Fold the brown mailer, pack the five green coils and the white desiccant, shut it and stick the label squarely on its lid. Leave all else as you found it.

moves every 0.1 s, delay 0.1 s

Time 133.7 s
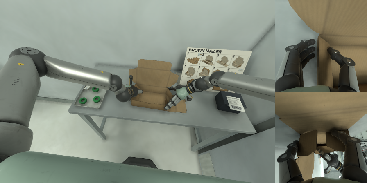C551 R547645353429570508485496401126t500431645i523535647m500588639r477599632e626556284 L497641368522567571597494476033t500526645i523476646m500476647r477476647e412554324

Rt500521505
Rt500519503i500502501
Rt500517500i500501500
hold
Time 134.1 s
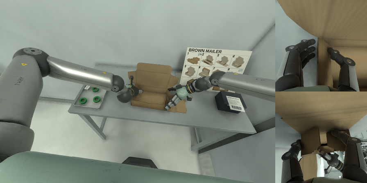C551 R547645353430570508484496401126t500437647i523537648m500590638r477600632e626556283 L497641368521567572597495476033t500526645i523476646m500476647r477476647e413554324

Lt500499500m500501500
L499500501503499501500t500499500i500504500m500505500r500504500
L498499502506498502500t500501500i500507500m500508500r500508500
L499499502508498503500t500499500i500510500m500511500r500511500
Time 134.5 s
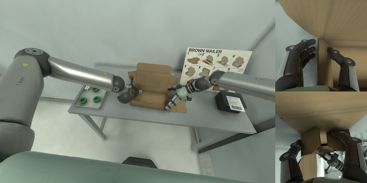C551 R547645353430571508485496401126t500437645i523537647m500590638r477600631e626556284 L496641369519564575597498477030t500527645i523479646m500479647r477479647e414555324

L499499503509498504500t500499500i500511500m500506500r500510500
L499500503509498504500t500499500i500505500m500506500r500505500
L499500503508498503500t500498500i500501500m500502500r500501500
L499499502506498502500t500485495i500505497m500507497r500505497
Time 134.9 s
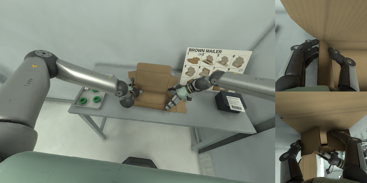C551 R547645353430571508485495401126t500437645i523537647m500590638r477600631e626556284 L496641370513555583598505480024t500528645i523485647m500487647r477487647e419557325

Lt500474490i500511495m500512495r500511495
Lt500468486i500514494m500515493r500514494
Lt500475488i500514494m500514493
Lt500475488i500515494m500517493r500514494
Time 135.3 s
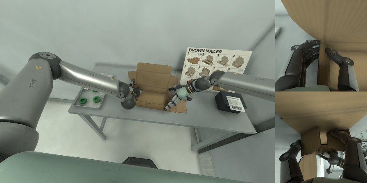C551 R547645353430571508485495401126t500437645i523537647m500590638r477600631e626556283 L496641371512553584598507482012t500519643i523488645m500489645r477491645e419559325

Lt500476489i500515494
hold
hold
L500498498
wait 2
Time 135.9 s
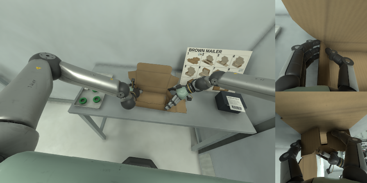C551 R547645353430571508485495401126t500437645i523537647m500590638r477600631e626556283 L496641371512553584598507482012t500520643i523489645m500490646r477491645e419559325

Rt500496500m500503498r500501500
Rt500495501m500513490r500503497
Rt500494500m500515488r500504496
Rt500498500m500513489r500501499
Rt500493498m500503498
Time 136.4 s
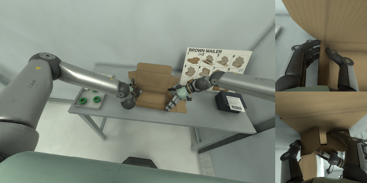C551 R547645353430571508485495401126t500432646i523536647m500603628r477603628e626556284 L496641371512553584598507482012t500520643i523489645m500490646r477491645e419559325

Rt500491498m500497503
Rt500491497r500499501
Rt500491497m500496503r500499501
Rt500490496
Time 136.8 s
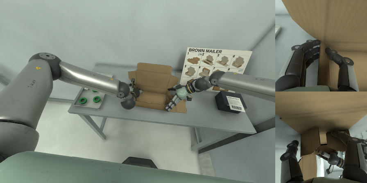C551 R547645353430571508485495401126t500423643i523536647m500600631r477602630e626556283 L496641371512553584598507482012t500520643i523489645m500490646r477491645e419559325

Rt500491496
Rt500492496
hold
R501504498t500510505i500498500m500501499r500499500
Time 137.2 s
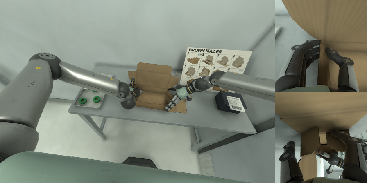C551 R547645353430571508485495401126t500414639i523536647m500599632r477602630e626556283 L496641371512553584598507482012t500520643i523489645m500490646r477491645e419559325

R503501497t500516506i500495500m500497501r500495503
R505497496t500519505i500491500m500493503r500491504
R508492497t500517503i500488500m500490506r500489506
R509488497t500513501i500488500m500489507r500490506
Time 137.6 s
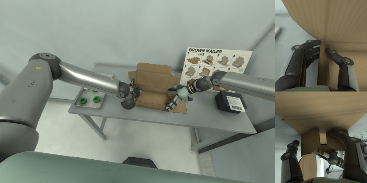C551 R549643352430571508485496401126t500431645i523529647m500593634r477593634e627555282 L496641370512553584598507482011t500520643i523489645m500490646r477491645e419559325

R512487496t500510500i500493500m500489508r500490507 Lt500478491i500512495m500514494r500512495
R514487495t500507500i500495500m500489508r500489508 Lt500476489i500514494m500515493r500513494
R515487493t500507500i500496500m500489507r500488508
R514485491t500507500m500488506r500488507 Lt500480492i500511496m500513495r500511496
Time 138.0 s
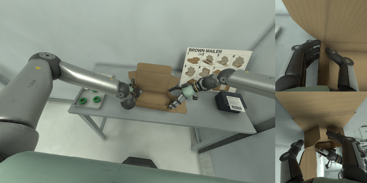C551 R555638350430571508485496401122t500441645i523521647m500581643r477582643e631552277 L496640370512553584598507482011t500520643i523490645m500491646r477492645e419559325

R512483489500500499500t500509500m500488504r500487504 Lt500481492m500512495r500510496
R508481487500500496500t500510500m500488502r500487502 Lt500478491i500512495m500514494r500512495
R498482486500500491500t500509499m500489500r500488500 Lt500483493i500509496m500511495r500509496
R489484486500501486500m500490500r500490500e497479503 Lt500484494
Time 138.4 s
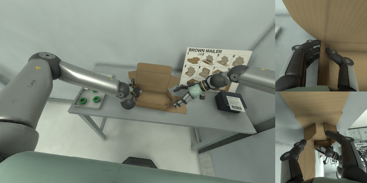C551 R559631345435575509484498401097t500451645i523519647m500566647r477565647e634547272 L496640370512553584598507482012t500520643i523490645m500491646r477492645e419559325

R484486488499502482500m500490500r500490500
R481488491499501481500t500504500m500489500r500490500
R478490495499501482500t500505500m500489500r500489500
R476492499499501483500t500507500m500489500r500489500
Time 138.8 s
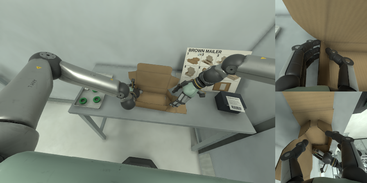C551 R552627341457590509482502402080t500455645i523519647m500553647r477553647e629538279 L496641370512553584598507482012t500520644i523490645m500491646r477492645e419559325

R475494502499501484500t500508500m500489500r500489500
R475496505498500485500t500509500m500489500r500489500
R475498508497500486500t500511500m500489500r500489500
R475499509497500488500t500512500m500489500r500488500
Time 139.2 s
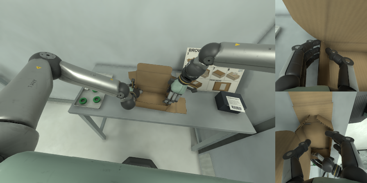C551 R542625343479598507482503402059t500464645i523519647m500541647r477541647e612530294 L496641370512553584598507482012t500520644i523490645m500491646r477492645e419559325

R477501509497501490500t500512500m500488500r500488500
R481502510497501492500t500512500m500488500r500488500e459495523 L500499499
R482504511497500493500t500505500m500488500r500488500e460496520
R484504511497500495500t500505500m500488500r500488500
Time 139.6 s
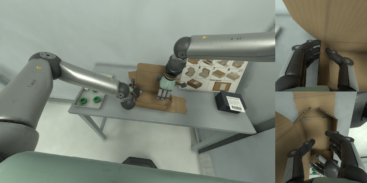C551 R534627348492600502481501402033t500476645i523519647m500527647r477527647e595528304 L496641370512553584598507482012t500520644i523490645m500491646r477492645e420559325

R490503506498500497500t500504499i500498499m500498499r500498499
R497501501t500514496i500493498m500495498r500496498
Rt500502500i500499500m500497500r500497500
Rt500505498i500498499m500495499r500495499
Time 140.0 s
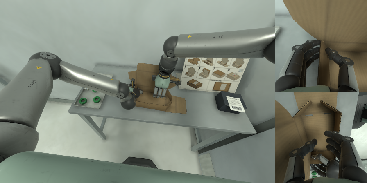C551 R531628350495600500481499402019t500484643i523516646m500521646r477521646e589528306 L496641370512553584598507482012t500520644i523490645m500491646r477492645e420559325

Rt500495502i500503501m500498501r500498501
hold
Ri500503501
R501499499
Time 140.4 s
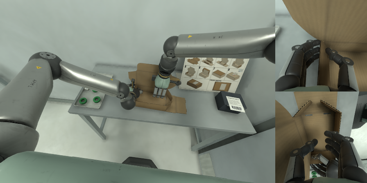C551 R531628350495600500481499402021t500480645i523518646m500519647r477519647e589528306 L496641370512553584598507482012t500520644i523490645m500491646r477492645e420559325

Rt500499500
hold
hold
R502514500
R504528502500501500500
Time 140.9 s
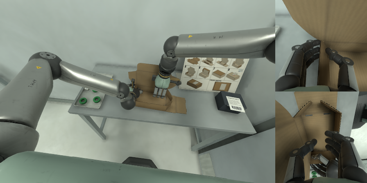C551 R531628350495600500481500402022t500479645i523519647m500519647r477519647e589529307 L496641370512553584598507482012t500520644i523490645m500491646r477492645e420559325

R503532502
R501529501 Lt500482493r500510495
R500527499 Lt500483494
R500522499501500500500
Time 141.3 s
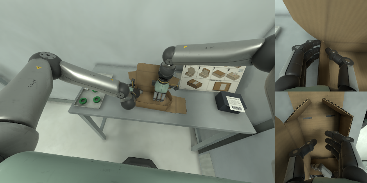C552 R532642351495600500480499402022t500479645i523519647m500519647r477519647e588538309 L496641370512553584598507482012t500520644i523490645m500491646r477492645e420559325

R500516499
R500513499
R501512499
R501512499 Lt500482493
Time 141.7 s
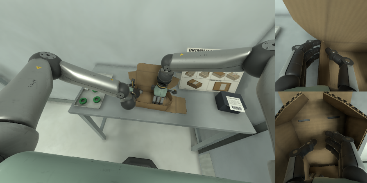C551 R532649351495600500480499402022t500479645i523519646m500519647r477519647e587541310 L496641370512553584598507482012t500520644i523490645m500491646r477492645e420559325

R501513499 Lt500479491i500511495m500513494r500512494
Lt500476489i500513495m500514494r500513494
Ri500502501 Lt500475488i500513494m500515493r500514493
Rt500503499i500500501m500498500r500498499 Lt500474488i500515494m500516493r500515493
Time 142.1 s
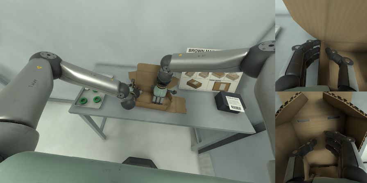C551 R532649352496600501480500402022t500480644i523519645m500519646r477519647e587542311 L496641371512553584598507482011t500520644i523490645m500491646r477492645e420559326

Rt500507498i500498500m500496499r500496499 Lr500516493
Rt500511497i500496500m500494499r500494498
Rt500512496i500495499m500493498r500494498 L501501499
Ri500495500m500493499 L501504500
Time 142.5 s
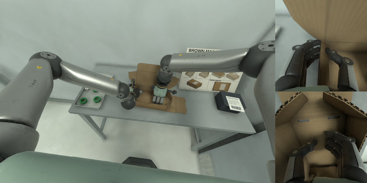C551 R532649352496600500480499402016t500485643i523518644m500518645r477515645e587542311 L496641371512553584598507482011t500520644i523490646m500491646r477492645e420559326

Rt500504499i500497501m500495500r500499500 L501506499
Rt500490504i500503504m500503503r500507502 L501508499
Rr500507502 L502511499500501501500
Ri500505505m500505504r500507503 L502513499
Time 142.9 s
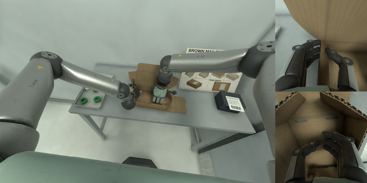C551 R532650352496600500480499402011t500488642i523516644m500516644r477514645e587542312 L496642372512552584598506482010t500519644i523490646m500491646r477492645e421558327

Rt500490503r500505502 L502515499t500473487i500514494m500515493r500513494
Rt500491503i500505504m500505503r500505501 L502518499
Rt500491502i500505504m500505503r500504501 L502520499
Rr500504501 L502522499
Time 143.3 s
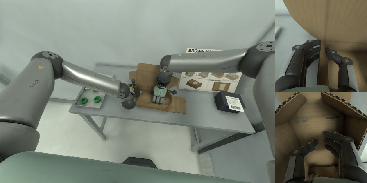C551 R532649353496600500480499402017t500482644i523517645m500517646r477519647e587542313 L496642373512553584598507482010t500518643i523490646m500491646r477492645e422559328

Rt500492503i500506505m500506503 L502524499500502500500
Rt500493502i500507504 L502526499
Rt500494502i500508504m500507502r500501500
Rm500508502r500499500
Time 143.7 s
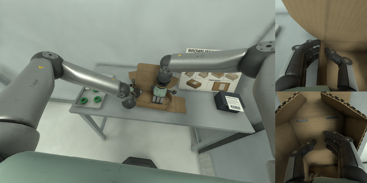C551 R532649353496600501480500402021t500478645i523516646m500517647r477521647e586543314 L496643373512554583598506483008t500516643i523489646m500490646r477491645e421559329

Ri500509504r500498499
Rt500496501i500510504m500508502
R501503504499500500500m500508502 L500503504499500500500
R501503504t500497501i500511504r500499500 Li500513495m500516494r500516494
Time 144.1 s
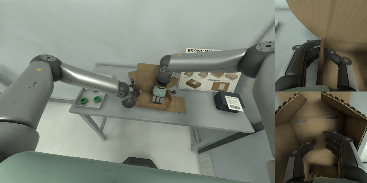C551 R531649353495600501480500402026t500476646i523517647m500520647r477520647e584542314 L493647373509563577600491496003t500514642i523496643m500493645r477490645e413570325

Rt500502500m500501500 L505491507519522521500
Rt500504499m500497499 L502493504520518519500
Rt500504499i500503501m500495498 Li500515492m500515492r500513494
Ri500500501 L502498495507503499500t500483492i500512494m500511495r500508496
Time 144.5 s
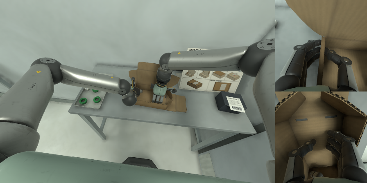C551 R531648353496600500480499402027t500477645i523525649m500522648r477519647e585541311 L495644373509559580599505485003t500514642i523493645m500493646r477494646e417565324

R502510497501499502500t500503499i500499500m500497499 L505496497510505499500t500494497i500504498m500504498r500502499
R503514499502499502500t500504500i500498500 L507495499513507501500t500500499i500499500m500499500r500499500
R503519499501499502500i500496500 L507496499512506500500t500501500r500499500
R503521500i500496501 L505498498m500500499
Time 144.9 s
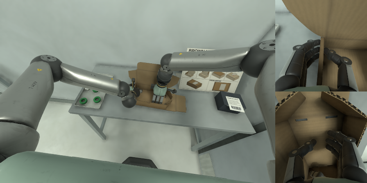C551 R532649353495600501481500402023t500479645i523524647m500519647r477519647e587542311 L496643374512553584598508482006t500515642i523489647m500491647r477492646e421558327

R502519501t500501500i500496502 L505498496503503499500t500501500i500502499r500499500
Rt500499500i500495502 L505496494500502499500t500503500i500500499m500499499r500497500
Ri500494502 L504486490494501499500t500508500i500494498m500493499r500491499e487506496
R503519500i500493502 L502475486487500499500t500515501i500486499m500485499r500484499e480513494
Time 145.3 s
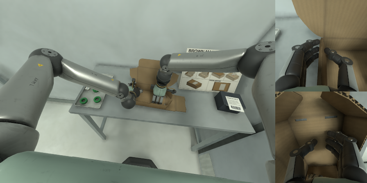C551 R532650354496600500481499402021t500480645i523524646m500519646r477519647e586543312 L497641373514553584598507479014t500518643i523488647m500487647r477488647e420557327

Ri500492503 L499468486484500499500t500519501i500483500m500482498r500481498e486501495
Rt500499501i500491503 L495469489483499500500t500516501i500484501m500480498r500477498e493484500
L483473496480500499500t500514501i500487501m500486500r500481499
Rt500499501i500490503 L468478504476501496500t500512501i500488501m500490501r500488501
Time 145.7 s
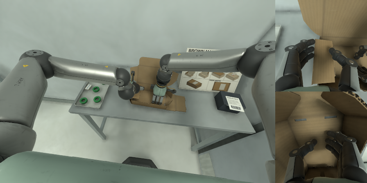C551 R532649354496600500481499402022t500480645i523523646m500519646r477519647e585542313 L495628367515571569597501478050t500535644i523471646m500467645r477466645e411553325

Ri500490502 L452484515474503494500t500512500i500488500m500492501r500493501
Ri500489502 L444488526475505492500t500512501i500488500m500491501r500494502
L452488536476505491500t500511500i500489500m500491500r500494501
Ri500489502 L465488542477505491500t500507500e498484498
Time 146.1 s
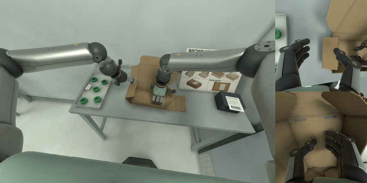C551 R532649354496600500480499402022t500479645i523522647m500519646r477519647e586542313 L475621374525589539595484475074t500548645i523457647m500457647r477455647e392549314

Ri500489501 L490489542479504492500t500503500e526480516
Ri500488501 L517490538483503494500t500499500e551483528
L529497523489502497500t500498500e549489524
L529503506495500499500t500497500e531495513
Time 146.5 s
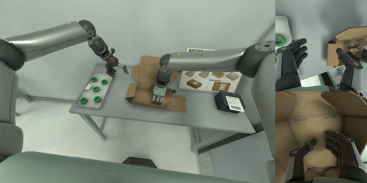C551 R532649353496600499480499402023t500479645i523522647m500519646r477519647e586542312 L476617390537592509591466476082t500552645i523452647m500452646r477452647e408541322

Ri500487501 L518505498498499500500
Ri500486501 L507503499
Rt500501500i500486500 L502502501
hold
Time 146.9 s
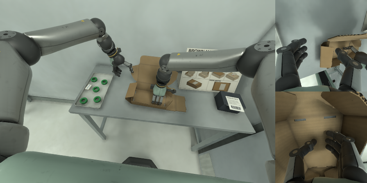C551 R532649353496600499480499402023t500478645i523521647m500519646r477519647e586542313 L480618389537592508591465477080t500550645i523452647m500452646r477452647e412541324

Ri500486500
hold
hold
Ri500485499 L503502502
Rt500502499 L504502503
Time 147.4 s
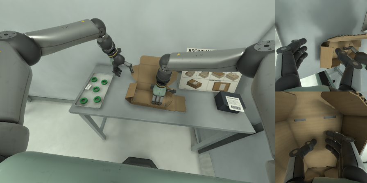C551 R532649353496600499480499402023t500478645i523521647m500519646r477519647e586542313 L480618390537592508591465478080t500550645i523452647m500452646r477452647e412541324

L503502503
Ri500484499
Rt500502500
Rt500502500
R504518503 L500500498t500498500i500502500m500503500r500502500
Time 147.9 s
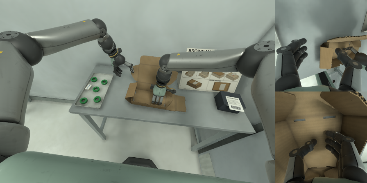C551 R532649353496600499480498402022t500479645i523520647m500519646r477519647e585542313 L481618390537592508591465478080t500550645i523452647m500452646r477452647e413541324

R503512502i500484499 L497499488t500494500i500505500m500506500r500506500
R503505501 L496498478499497501500t500491500i500509500m500510500r500509500
R503497501 L499497471498490502500t500489500i500511500m500511500r500511500
R502487498t500499500i500493499 L504495467496483503500t500491500i500512500m500512500r500512500
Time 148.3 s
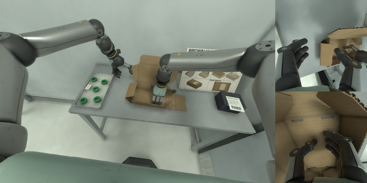C551 R532649352496600500480499402021t500481645i523509646m500519646r477519647e587541310 L479618382536593508592466482068t500545645i523458647m500459646r477458647e404541319

R501472496i500504500 L508495468495479503500t500492500i500512500m500512500r500512500
R502463495502500502500i500511501 L510496470495477503500t500491500i500512500m500512500r500512500
R503462496501500502500i500512501 L512499475494477504500t500489500i500512500m500512500r500512500e511495505
R507465497500500503500i500509501 L515501482493477504500t500488500i500512500m500511500r500512500e519489508
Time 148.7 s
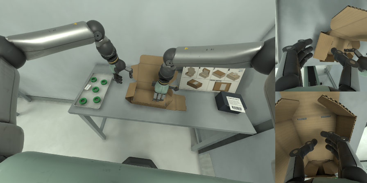C551 R532637351493600503481501402022t500480645i523512646m500519646r477519647e592534307 L482616369529595512594470515045t500535645i523471647m500473646r477472647e403540318

R518472495501500507500i500505500 L517503487493477503500t500488500i500506500m500505500r500506500e523488509
R529480492502500511500 L518503489493478503500t500492500i500505500m500504500r500505500e526487509
R538486489502500513500 L521502489493477503500t500494498i500504499m500503499r500504499e531483509
R541493488502500515500 L521503490493477503500t500499500i500501500m500500501r500501500e530487508
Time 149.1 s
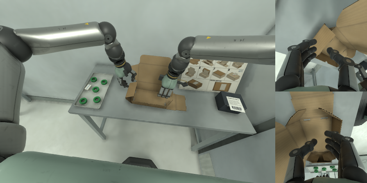C552 R541625349481598505481501402022t500480645i523518646m500519646r477519647e611531295 L489618363520598509584478549025t500524645i523480647m500480646r477480647e413534322

R541499490503499517500 L520504492493477503500t500497500i500501500m500501500r500501500e533491508
R539505492503499519500 L520504493493477503500t500492498i500504499m500503499r500504499e534496508
R533511495502498520500 L522505493493477503500t500501500i500501500m500501500r500501500e534497507
R528516497502498521500 L524508493494477503500t500500501i500499500r500499500e537497506
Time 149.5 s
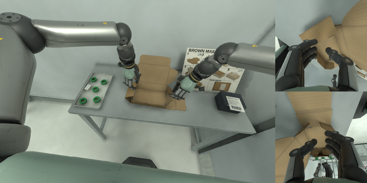C551 R558625346456589508482500402022t500480645i523519646m500519646r477519647e630540277 L498619360513599504563489577019t500519644i523483646m500482646r477483646e426531325

R522521500502498521500 L529510494495477503500t500501501i500499500r500498500e540501505
R516525501502498519500 L533513494496477503500i500499500e545505504
R505528502502499512500 L536515494497478503500e548507502
R497527502501500506500 L532514495498481503500e543509500
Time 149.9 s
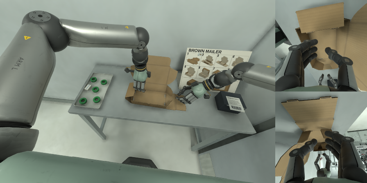C551 R566635346432573508485497401022t500480645i523519646m500519646r477519647e634551271 L512625358507600500532498595021t500520645i523482646m500482647r477482646e445532327

R495515500500500503500 L516508497499490501500
hold
L498499499
hold
